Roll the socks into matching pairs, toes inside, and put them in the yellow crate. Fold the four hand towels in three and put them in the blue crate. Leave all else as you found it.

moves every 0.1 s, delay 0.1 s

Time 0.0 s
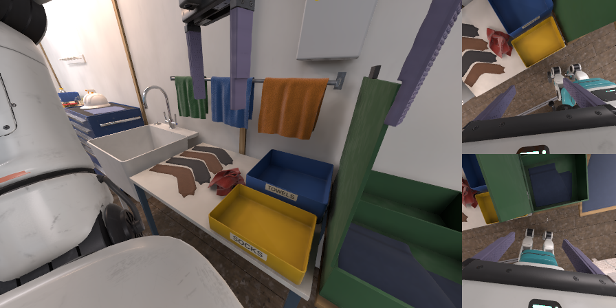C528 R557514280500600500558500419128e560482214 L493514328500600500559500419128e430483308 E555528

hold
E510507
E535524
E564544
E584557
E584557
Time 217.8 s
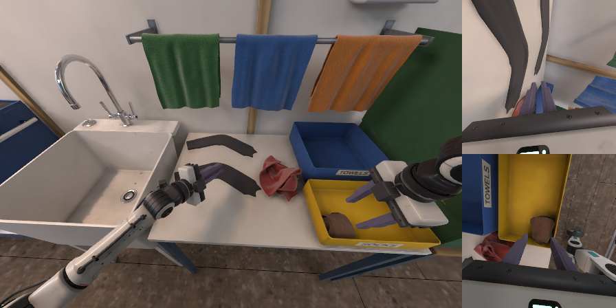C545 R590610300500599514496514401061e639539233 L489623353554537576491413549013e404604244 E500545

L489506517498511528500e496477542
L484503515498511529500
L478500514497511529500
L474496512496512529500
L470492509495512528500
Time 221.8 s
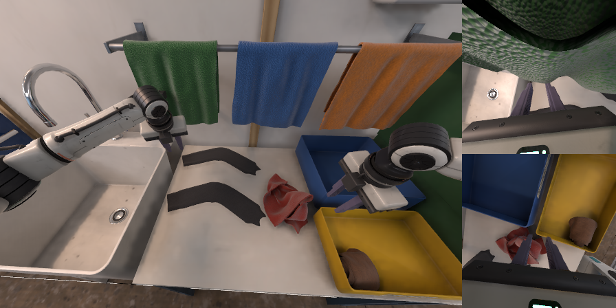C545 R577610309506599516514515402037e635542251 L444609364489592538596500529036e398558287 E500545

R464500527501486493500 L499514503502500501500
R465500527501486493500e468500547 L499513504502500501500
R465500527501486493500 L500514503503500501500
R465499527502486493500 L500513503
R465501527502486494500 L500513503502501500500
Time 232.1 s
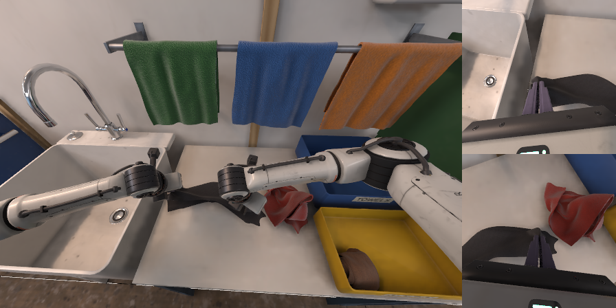C545 R518634319525591532579500439004e575557300 L441633332486587546596500529004e384569267 E500545

R500514496e499508498 L501515496
R500514497e498508498 L500514496
R500511498 L500511497
R500508499 L500507499
R500507499 L500506500
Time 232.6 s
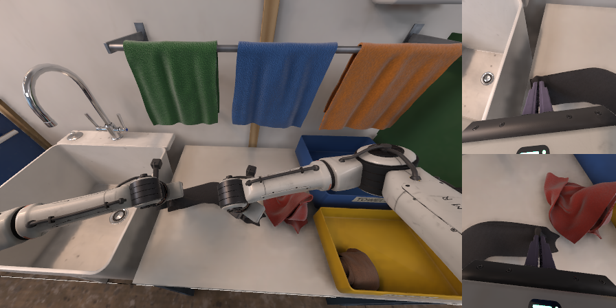C545 R518641317525591532579500439004e574561300 L441641330486587547596500529004e384572266 E500545

R500506499 L500506499
L500504499
R500501500
hold
hold
R509499493500500500540 L492500498500500500534
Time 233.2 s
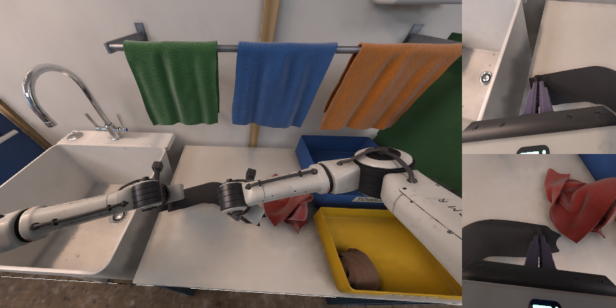C545 R518644317525591532579500439004e574562299 L441643330486587547596500529004e384573265 E500545

R516499488500500500540 L485500496
R511500491500500500540 L489500497
R504500497500500500540
R501500500500500500527
R500500500 L500499500
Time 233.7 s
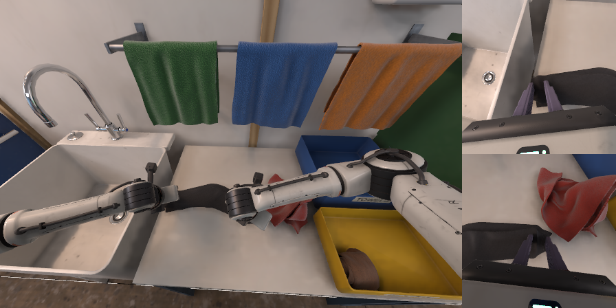C545 R523643314524591532579501439044e579562298 L437643328486587547596500529038e381571262 E500545

L500495500
L500490500
L500488500
L500486499
L502480494
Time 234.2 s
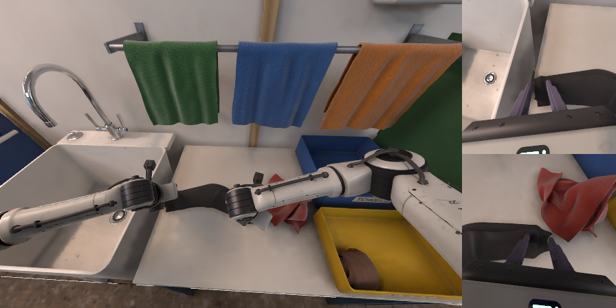C545 R523643314524591532579500439050e579562298 L437640328486587547596500529038e381570262 E500545

L503474489
L503471487
L503473487e496489502
L502484492
hold
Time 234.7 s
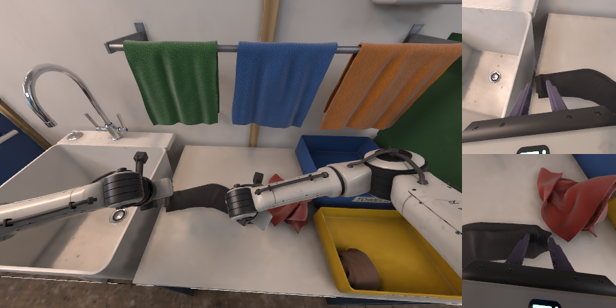C545 R523643314524591532579500439050e578562298 L439626323486587547596500528038e379566262 E500545

L500500500
hold
R500500500500500500496
R499500502501500500500
R498499504501500501500
R498499505501500502500
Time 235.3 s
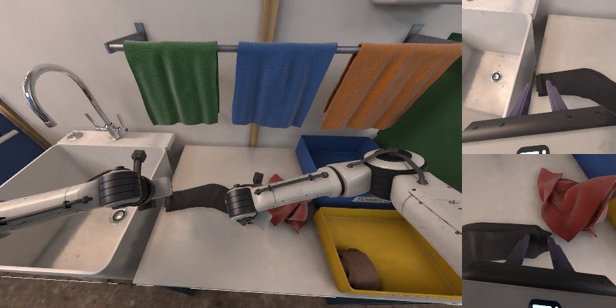C545 R522643314524591533579501439050e578562298 L439625322486587547596500529038e379565263 E500545

R498499505502500502500
R499501503
R500504501
R500505500
R500504500
